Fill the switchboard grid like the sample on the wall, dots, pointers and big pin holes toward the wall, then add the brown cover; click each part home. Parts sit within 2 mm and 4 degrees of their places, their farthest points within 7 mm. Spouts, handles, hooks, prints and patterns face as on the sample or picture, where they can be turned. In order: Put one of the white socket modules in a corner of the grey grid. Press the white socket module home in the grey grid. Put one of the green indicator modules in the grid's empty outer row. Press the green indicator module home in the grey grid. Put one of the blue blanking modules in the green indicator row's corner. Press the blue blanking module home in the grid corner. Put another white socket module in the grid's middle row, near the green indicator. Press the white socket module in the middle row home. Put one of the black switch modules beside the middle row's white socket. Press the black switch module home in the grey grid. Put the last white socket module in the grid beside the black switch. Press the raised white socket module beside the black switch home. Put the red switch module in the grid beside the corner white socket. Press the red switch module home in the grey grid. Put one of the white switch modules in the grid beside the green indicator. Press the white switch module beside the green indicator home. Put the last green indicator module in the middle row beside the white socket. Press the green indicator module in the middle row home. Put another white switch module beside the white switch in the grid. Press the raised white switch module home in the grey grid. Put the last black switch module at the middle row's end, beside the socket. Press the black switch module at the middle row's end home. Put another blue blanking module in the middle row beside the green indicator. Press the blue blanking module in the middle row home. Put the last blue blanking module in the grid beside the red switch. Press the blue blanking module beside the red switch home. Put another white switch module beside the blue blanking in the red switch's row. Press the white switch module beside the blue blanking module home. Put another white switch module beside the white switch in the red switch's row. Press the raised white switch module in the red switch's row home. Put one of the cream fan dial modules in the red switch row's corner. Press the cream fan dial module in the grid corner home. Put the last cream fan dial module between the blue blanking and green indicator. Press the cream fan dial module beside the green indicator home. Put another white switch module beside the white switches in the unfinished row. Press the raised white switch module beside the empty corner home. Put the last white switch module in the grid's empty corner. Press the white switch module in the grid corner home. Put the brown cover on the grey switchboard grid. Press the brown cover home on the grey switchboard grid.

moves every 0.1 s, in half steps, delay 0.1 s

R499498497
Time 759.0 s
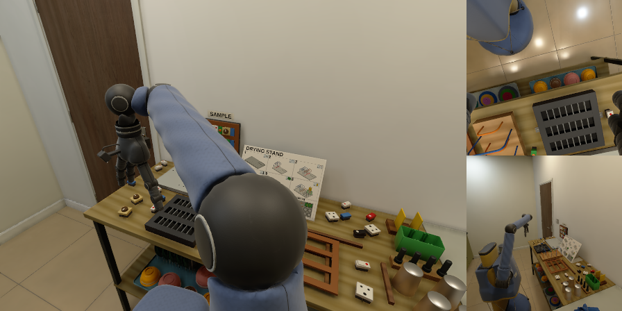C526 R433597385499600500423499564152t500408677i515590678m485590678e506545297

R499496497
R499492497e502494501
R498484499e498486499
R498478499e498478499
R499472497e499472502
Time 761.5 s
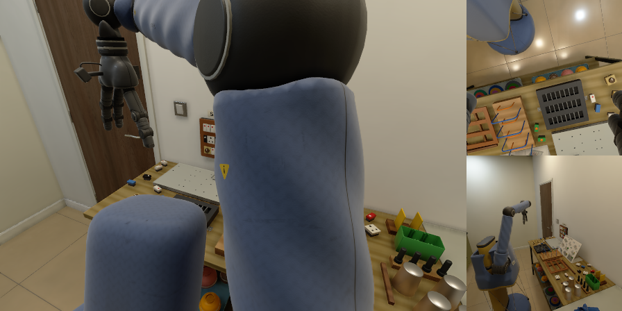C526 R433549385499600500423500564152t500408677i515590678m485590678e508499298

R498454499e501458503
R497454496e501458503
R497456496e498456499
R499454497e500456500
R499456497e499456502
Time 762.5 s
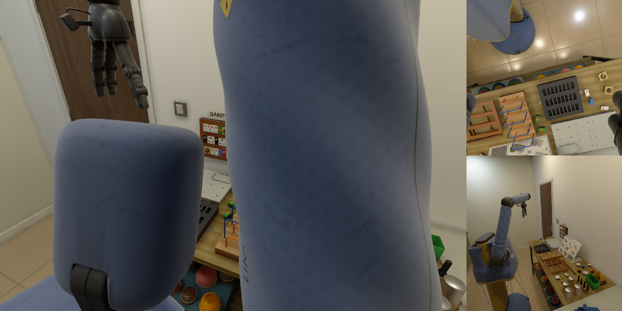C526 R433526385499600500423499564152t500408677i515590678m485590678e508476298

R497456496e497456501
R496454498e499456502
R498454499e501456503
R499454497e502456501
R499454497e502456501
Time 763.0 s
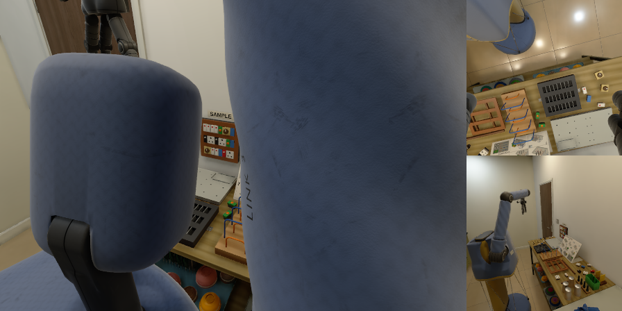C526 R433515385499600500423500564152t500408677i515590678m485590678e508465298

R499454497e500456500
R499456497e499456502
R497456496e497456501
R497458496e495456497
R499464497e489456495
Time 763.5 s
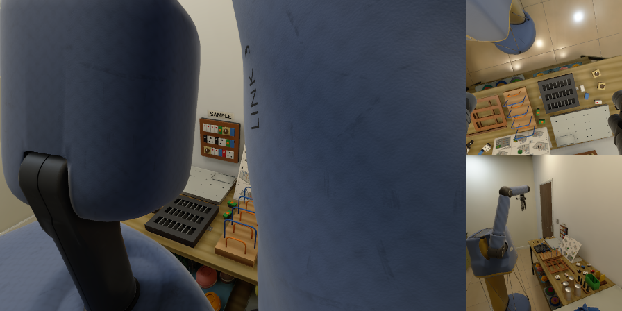C526 R433503385499600500423499564152t500408677i515590678m485590678e508453298

R499472497e489464495
R499478497e496476498
R499484497e503488504
Re504494505
hold
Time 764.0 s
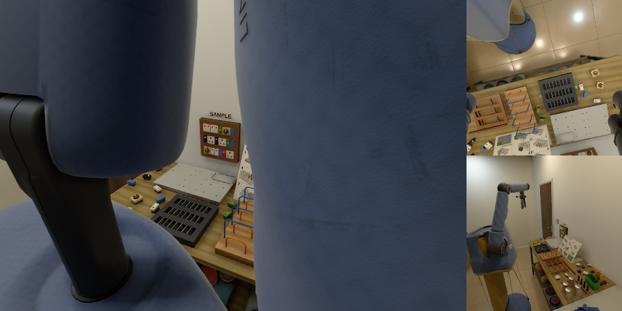C526 R433498385499600500423499564152t500408677i515590678m485590678e506445297

R497498496
hold
hold
hold
B499505508
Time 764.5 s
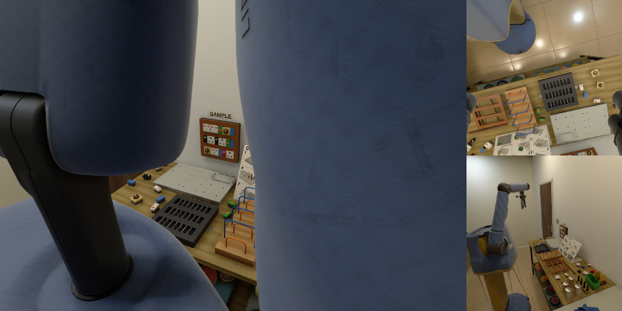C526 R433498385499600500423499564152t500408677i515590678m485590678e506445297

B498515523
B495527541
B493536555
B492542563
B492543565
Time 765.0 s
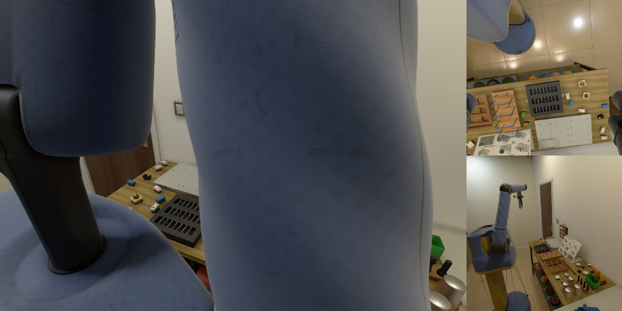C526 R408498386499600500416499554152t500408677i515590678m485590678e494445306

B492540560
B493533550
B496522533
hold
hold
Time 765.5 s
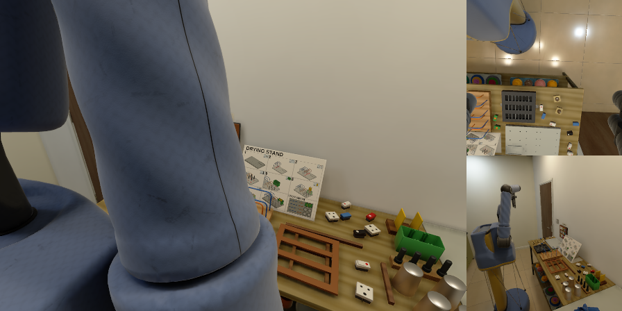C526 R373498381500600500408500539152t500408677i515590678m485590678e471444317

hold
hold
hold
hold
hold
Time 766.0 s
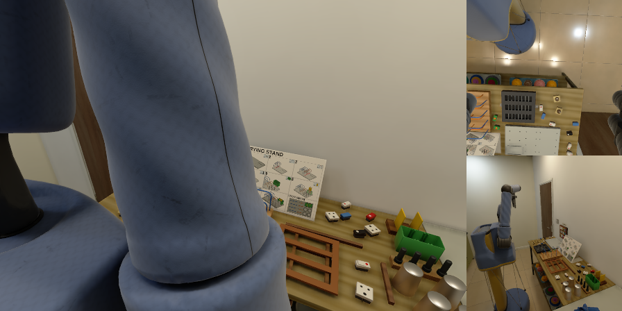C526 R375498382499600499408499539152t500408677i515590678m485590678e470445318

hold
hold
R531498509t500505500i500495500m500495500
R554498521t500512500i500488500m500488500
R545498516
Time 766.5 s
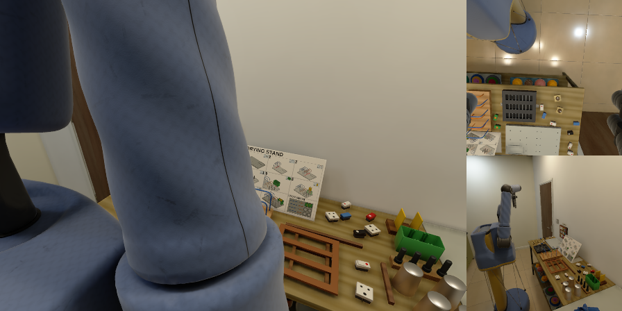C526 R378498383499600500408499539152t500411677i515587679m485587679e471444318

R519498503t500510499i500490499m500490499
Rt500508499i500490499m500490499
Rt500507500i500489500m500489500
Rt500506500i500488500m500488500
Rt500506500i500487500m500487500
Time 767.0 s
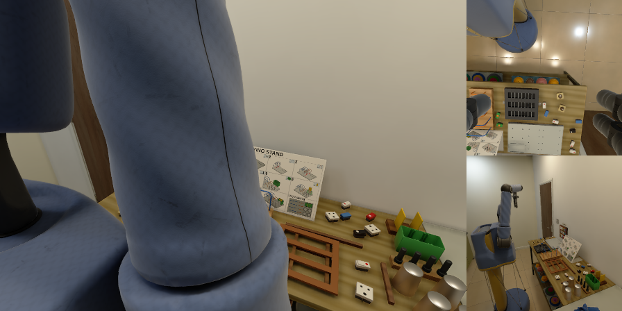C526 R382498385499600500408499539121t500426677i515569678m485569678e473443317

R499498497t500507500i500488500m500488500
Rt500508500i500488500m500488500
R497498496t500508500i500488500m500488500
Rt500509500i500489500m500489500
Rt500509500i500495500m500495500
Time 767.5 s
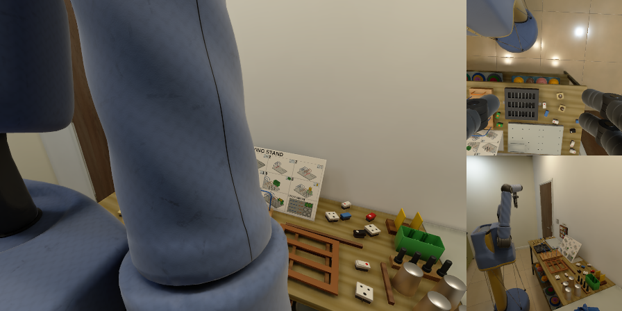C526 R382498385499600499408499539092t500437677i515551678m485551678e473444317

Rt500510500i500496500m500496500
Rt500510500
Rt500509500
R501498498500502500500t500502500i500495500m500495500
R503496499500506500500t500501500i500499500m500499500
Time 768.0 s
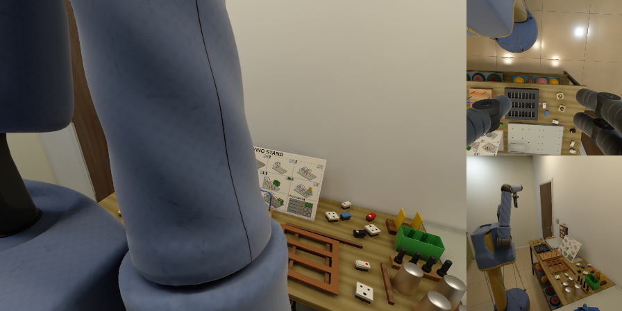C526 R382498385499600499408499539073t500451677i515546678m485546678e473444317

R506496501499510502500t500504500i500497500m500497500
R510496503497514501500t500503500i500501500m500501500
R513494505497516501500
R519494507496520503500
R521494508496524503500
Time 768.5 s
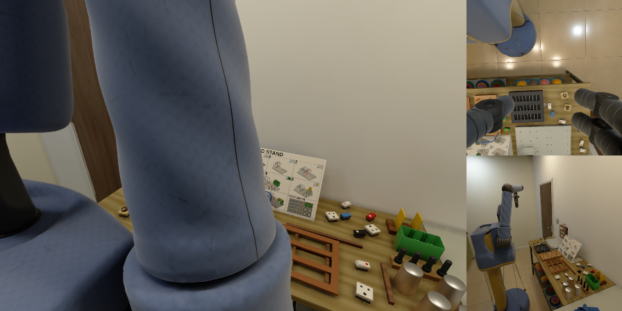C526 R385497386498600498413500549069t500453677i515545678m485545678e476443319

R522492509495528502500
R524492510495530502500
R530494515495534502500
R532496516492536503500
R537494516492540503500
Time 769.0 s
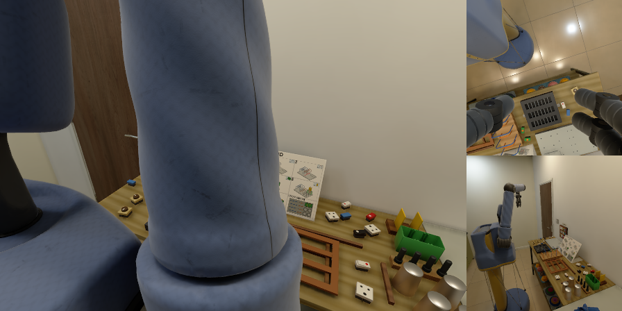C526 R392496390495600493430501571069t500453677i515545678m485545678e484443320

R542496519490544502500
R544498520488546501500e549498505
R546498524488548501500e554500505
R551500524487552498500e555500503
R555504524486554497500e559504508
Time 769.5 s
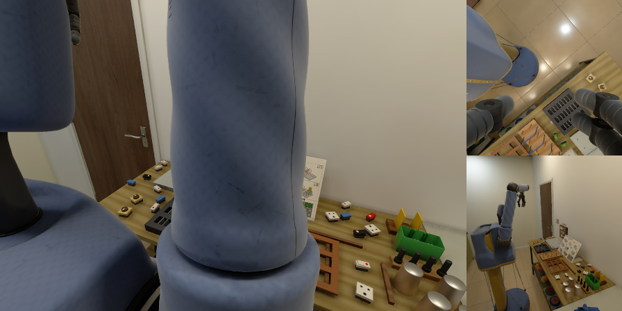C526 R403495396489598486464509593069t500453677i515545678m485545678e498442323

R559506526485556499500
R563510526483560498500
R568512526482562495500
R570516525479564494500
R572520526477564493500
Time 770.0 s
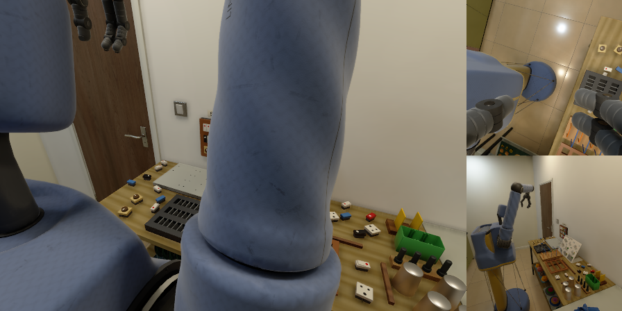C526 R420498403482596477516526595069t500453677i515545678m485545678e515444325

R578524524475566492500
R580528523473566491500e576516501
R584534520472568488500e576518501
R588538518471568487500e579524504
R591542520470568489500e584528502
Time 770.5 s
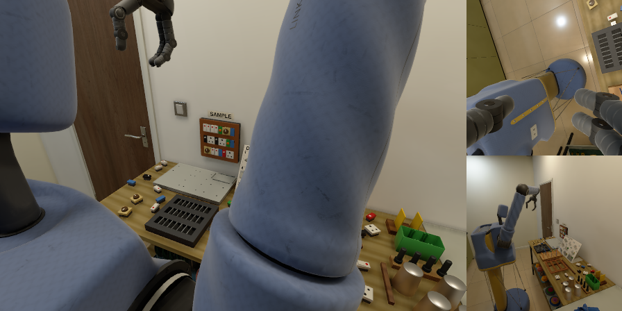C526 R442506410472590468568542559069t500453677i515545678m485545678e535449327

R594546519469566491500e589532501
R595550517471562492500
R593554516472558493500
R593558516474556494500
R595562512474554494500
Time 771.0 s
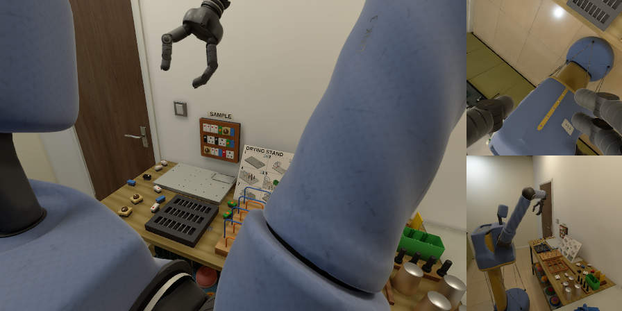C526 R470521415455582464589546494069t500453677i515545678m485545678e564460327

R596568506472552493500e586548490
R597574503471552492500e585552492
R598578498471550492500e582552485
R597582495473548491500e576550478
R592586491476544490500e573552476
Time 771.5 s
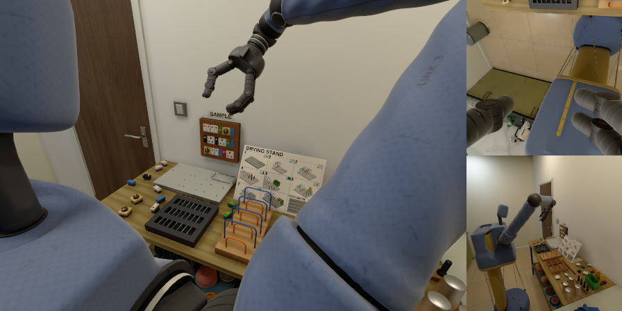C526 R494538416444575466578535448069t500453677i515545678m485545678e583471324

R590586492482540491500e568550472
R588588495488536492500e564548467
R587588497495536493500e561548464
R588590500498536490500e560550461
R587588497499536488500e556550461
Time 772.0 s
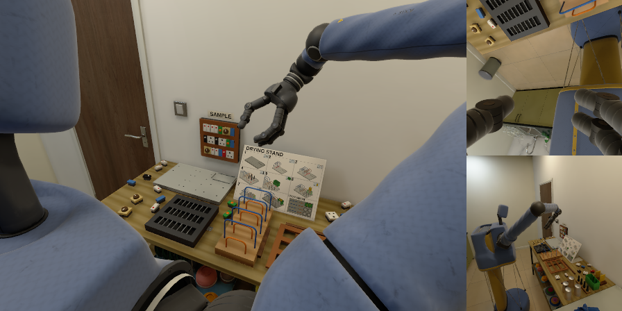C526 R519562416437575478555523420069t500453677i515545678m485545678e603487316

R587590497498538486500e552552459
R588590495497538485500e550554460
R589588489496538482500e548556459
R589588485494538481500e546556458
R590590478494538481500e542556457
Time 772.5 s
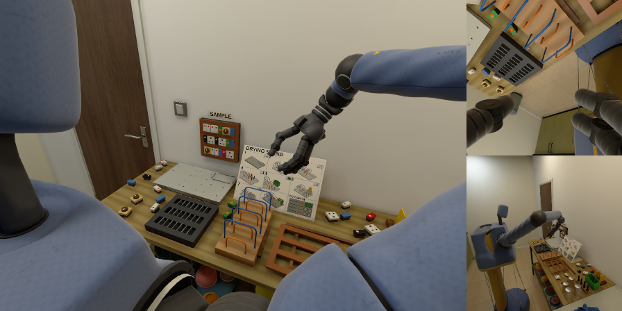C526 R543586415442581497527515405069t500453677i515545678m485545678e618501305

R588588473494536481500e539554455
R587584466492534480500e536554456
R584584460492532480500e533554458
R580580458492528480500e531552457
R576576453492526480500e528552458
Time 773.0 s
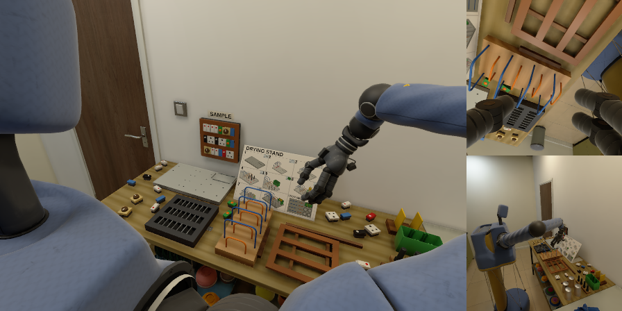C526 R567610407455589508497507400069t500453677i515545678m485545678e628516292

R573572450492526480500e525550456
R569568448492524480500e521548459
R564564445492522480500e520548461
R559562445491520482500e517544462
R555558445491520482500e515540463
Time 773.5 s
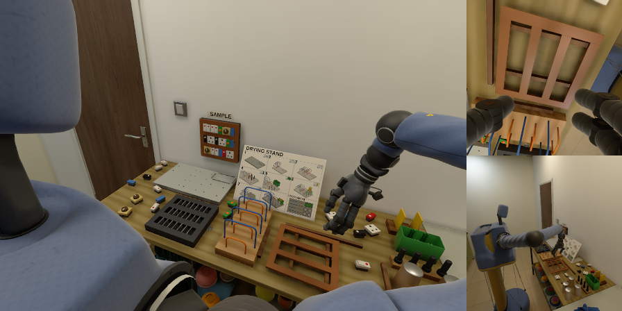C526 R587629394472595509476503403069t500453677i515545678m485545678e634530281

R551552445491518482500e513542466
R548546446492516485500
R543542446492514485500
R540538448494512486500
R533534452493512487500
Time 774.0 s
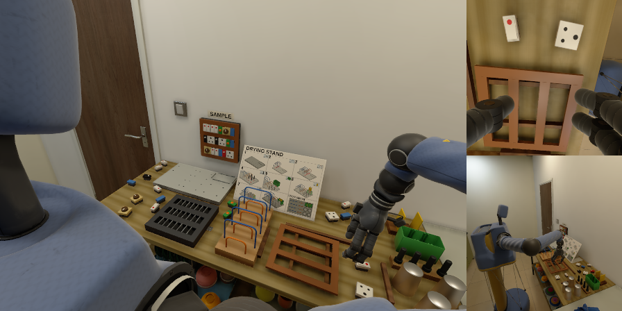C526 R601643379485599506462500408069t500453677i515545678m485545678e637540271

R530530455493510487500
R527526460495508488500
R524524463494508490500e506530480
R520520465496508491500
R518516469496506491500
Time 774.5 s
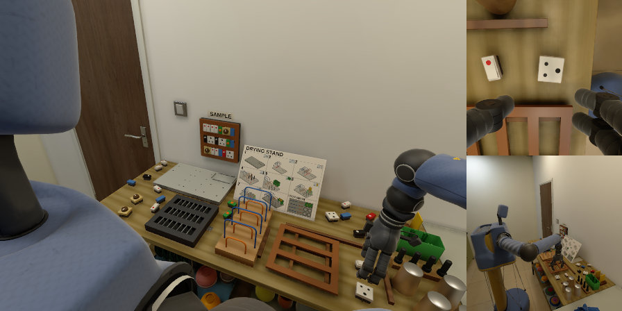C526 R609651368495600502454500411069t500453677i515545678m485545678e639546264

R513512475496504494500
R510508480498504495500
R506506483497502496500
R504504488497502496500
R501500494
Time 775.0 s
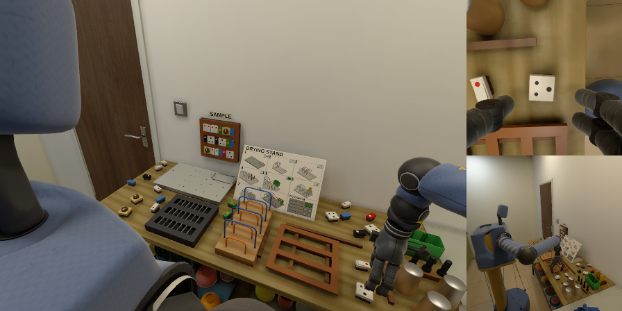C526 R613654363499600500451500413069t500453677i515545678m485545678e639550260

hold
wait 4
R496496500
hold
R496496500
hold
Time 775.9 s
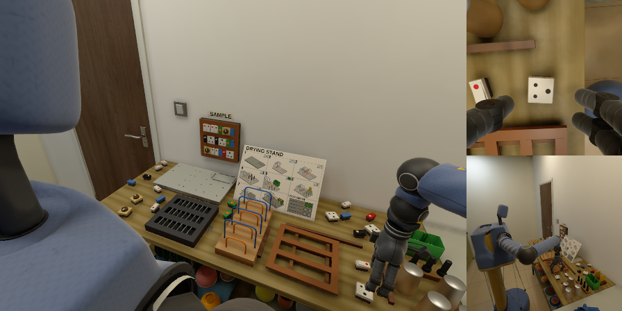C526 R613655362500600500451500413069t500453677i515545678m485545678e639550261

hold
R496512503
R495528506
R494538508502498501500
R495538506
R497524501
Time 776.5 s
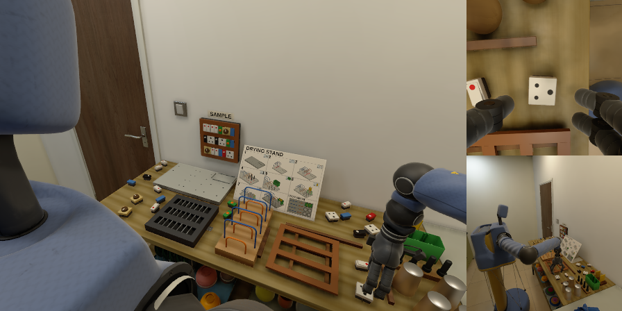C526 R613660364500600500451500413069t500453677i515545678m485545678e639551263

R498506499501500498500
hold
hold
R496522498t500504500i500496500m500496500
R496548498t500505500i500495500m500495500
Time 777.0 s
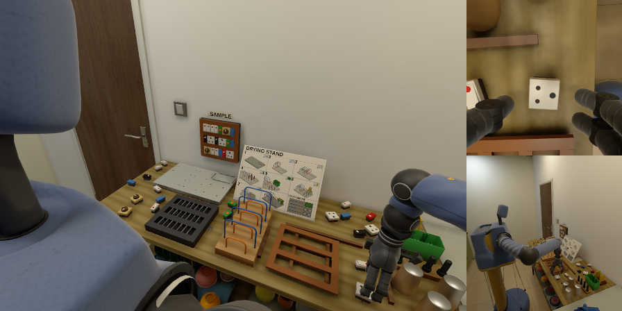C526 R613663364500600500452500412069t500453677i515545678m485545678e640552263

R496550498t500505500e503512508
R496532498t500505500i500495500m500495500
R496514500t500505500i500495500m500495500
R496508498t500505500i500495500m500495500
Rt500505500i500495500m500495500
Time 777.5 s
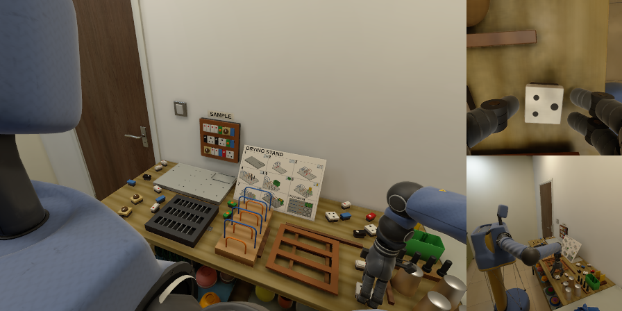C526 R613673364500600500452500413056t500460677i515539678m485539678e640554266

Rt500505500i500495500m500495500
Rt500505500i500495500m500495500
Rt500505500i500495500m500495500
Rt500505500i500495500m500495500
Rt500503499i500498499m500498499
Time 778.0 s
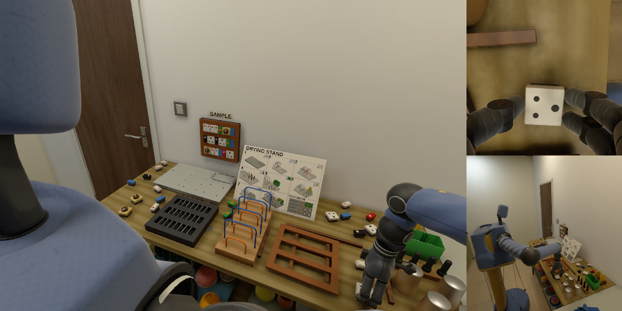C526 R613674364500600500452500412043t500467677i515532678m485532678e640554266

R494490499500498500500t500510497i500493498m500493498
R481462502500486500500t500516495i500488497m500489497
R461432505500472500500t500518494i500487496m500487496
R434426511500462500500t500518494i500486496m500486496e495466522
R410438517500460500500e494456542
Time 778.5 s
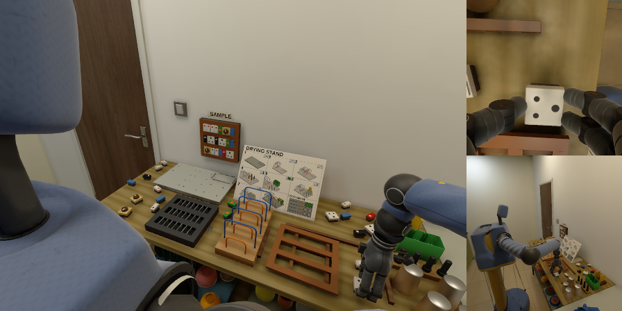C526 R608665365500600501464501407040t500468676i515531678m485531678e640552266

R400454521500460500500e492458559
R395460521499460502500e490456564
R395464521499460502500
R395464521499460502500
R392466521499460502500e482460579
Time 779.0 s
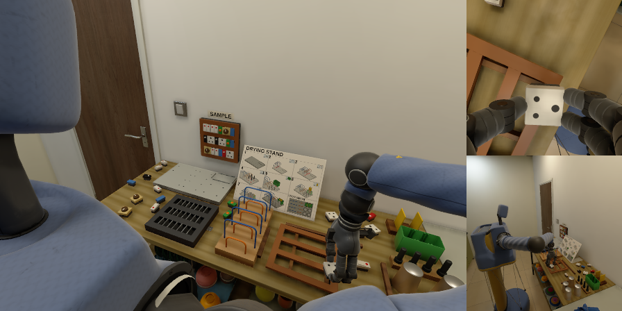C526 R582654370501600501499501400040t500469676i515531678m485531678e637540281

R392466523499460502500e479456581
R392466523501460503500e470450581
R393466524501460503500
R394464527501462503500
R393468529499462502500
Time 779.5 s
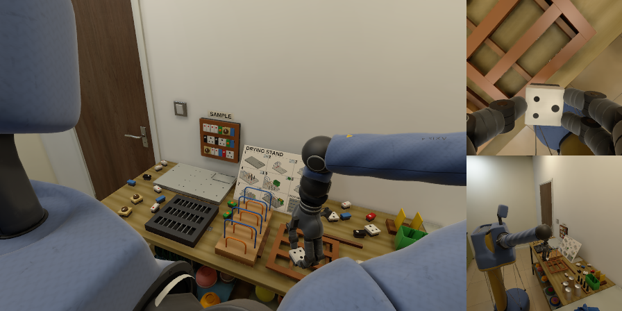C526 R555646377501600500535500406040t500469676i515531678m485531678e630526305

R396468532499460502500e451458592
R394470536499460502500e447456590
R393470538501460503500e443462585
R396472537501460503500e442468583
R399472540501460503500e439472581
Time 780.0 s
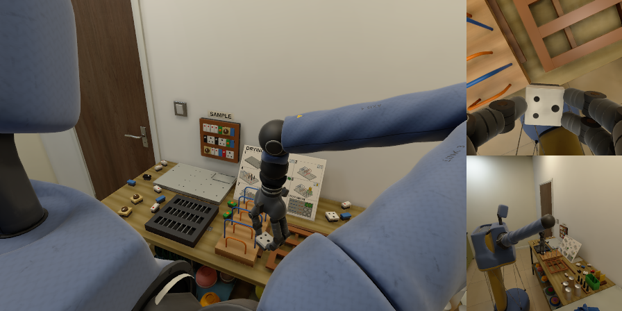C526 R528638386501600500565500424040t500469676i515531678m485531678e615513331

R399472543501460503500e435474579
R398474547499460502500e429474578
R399476547499460502500e427478573
R400476550501462503500e427482568
R402478551501462503500e427484564
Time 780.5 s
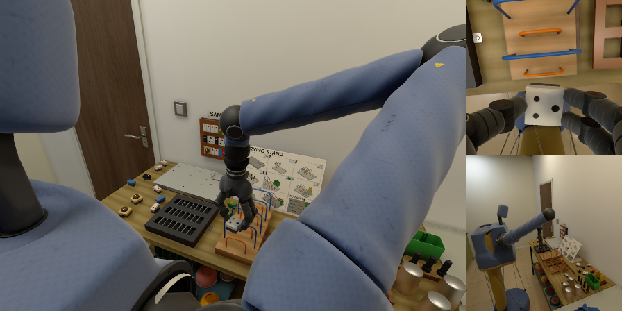C526 R502632397500600499588499453040t500469676i515531678m485531678e594504354

R403480554501460503500e423486564
R405484555502460501500
R404490556502460501500
R404502556502460501500
R409518555501460503500e417512561
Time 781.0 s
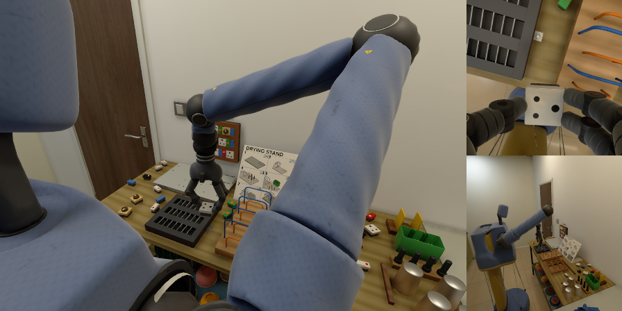C526 R477629412500600499599500487040t500469676i515531678m485531678e571500371

R415536553501462503500e420520560
R429560542502462501500
R447584534502460501500
R471598521504460502500
R491604509503462504500
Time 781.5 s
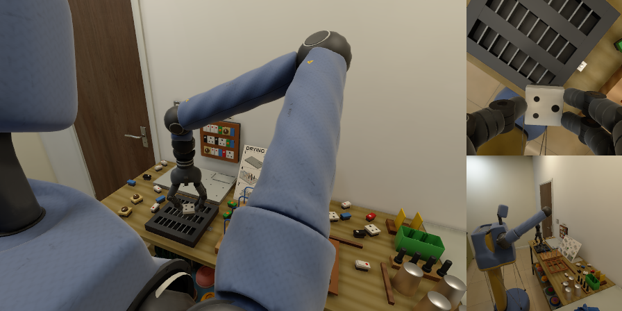C526 R459644424500600499597500523040t500469676i515531678m485531678e550506388

R503594499502472501500e497556532
R509576496502478501500e495542522
R505544496502452501500
R502514496502420501500
R496498498502402501500
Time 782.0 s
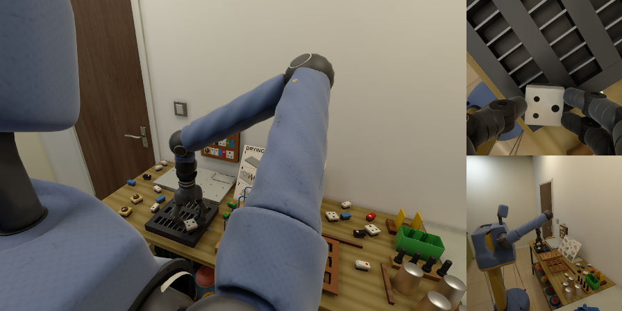C526 R460663425500600499582501557040t500469676i515531678m485531678e546518396

R498496499501400503500
R498498499499430502500e488480494
hold
hold
R498496499500500500500
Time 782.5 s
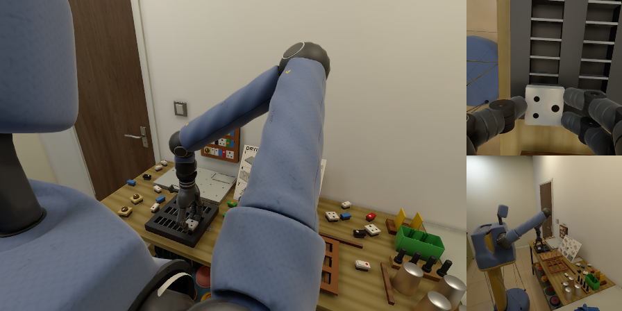C526 R460663424500600499538501593040t500469676i515531678m485531678e542512394

hold
hold
R488502501
R482506500503500499500
R485510499
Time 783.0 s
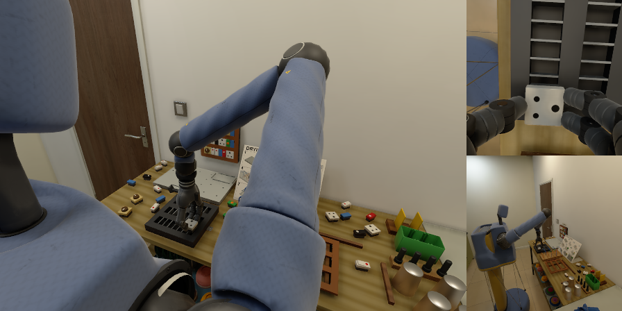C526 R459663425500600499538501593040t500469676i515531678m485531678e542512394

R492512498
R496514498
R498516499
R498520499
R496522498
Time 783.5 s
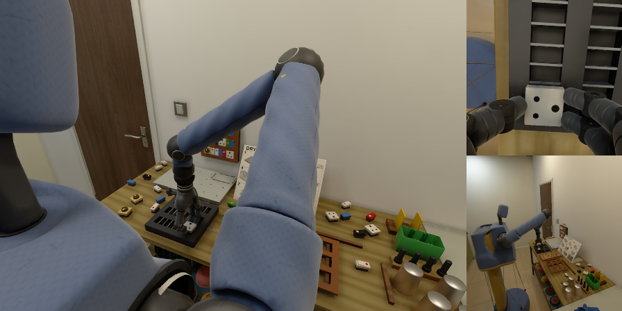C526 R458667425500600500538500593040t500468676i515531678m485531678e540515396

R496516498
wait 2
R498500499t500513497i500490498m500490498
R498498499t500504499i500496499m500496499
R496496498t500499500i500501500m500501500
R496490498t500498500i500502500m500502500
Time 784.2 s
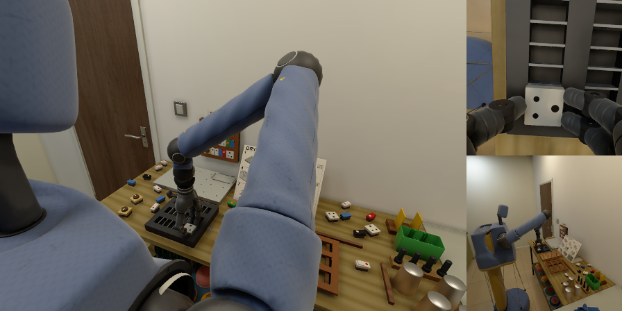C526 R458669425500600500538500593041t500467676i515531678m485531678e540517397

R497470501503500499500t500497500i500503500m500503500
R501450507506500496500t500497500i500504500m500504500
R515456537509500496500t500497500
R525476565512500495500t500498500e497482492
R519498550t500498500e496496500
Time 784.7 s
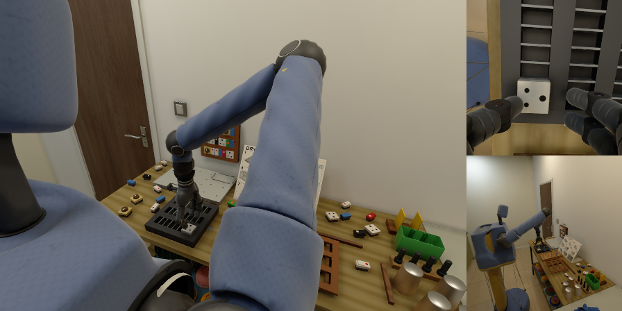C526 R460661430502600505538494593049t500464676i515535678m485535678e540511394

R503508517505500498500i500501500
R496516495503500499500
R495520493
R496528491m500501500
R494532490
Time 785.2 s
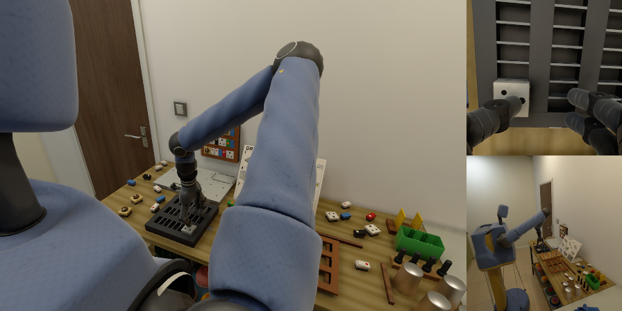C526 R462665434503600508537491592051t500462676i515536678m485536678e539511395

R495524493
Rt500496502
Rt500494503
Rt500492503
R499514502t500496503i500498500m500497500
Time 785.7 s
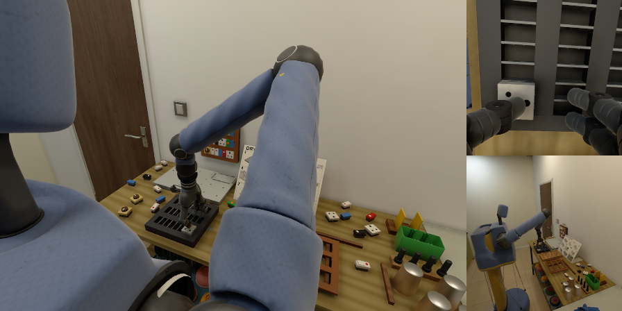C526 R461666432502600506537494593047t500467674i515536678m485537678e539514396

R504484505t500499502i500497500
R512452511505502498500t500506500i500493499m500493499
R532440530503506499500t500515497i500488498m500489498
R556448549500510500500t500499500i500501500m500501500
R570470565497510501500t500494502i500504501m500504501
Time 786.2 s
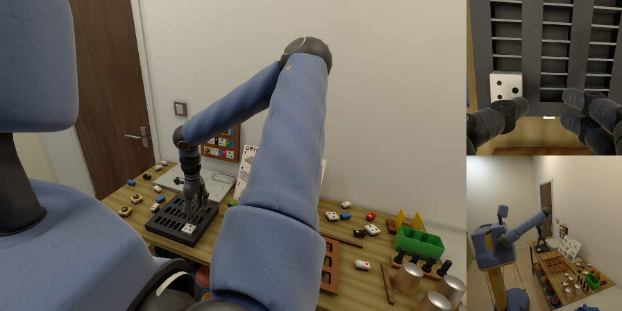C526 R466658437503600507540493591032t500474674i515528677m485529677e542509393

R574486571497510501500e537506490
R573498573497510501500e531514496
R573502573497510501500e528518498
R571504572497510501500t500499500
R572506570497510501500
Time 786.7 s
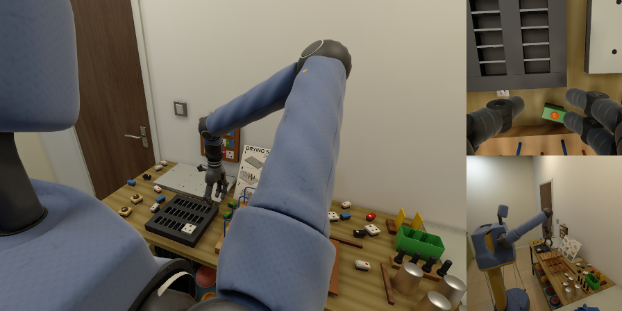C526 R486656456501600503548497588046t500465677i515534678m485534678e552510389

R572514570497510501500
R567524566497508501500e499528515
R547538549499508502500e490528520
R526544529500506500500
R511532510501504498500
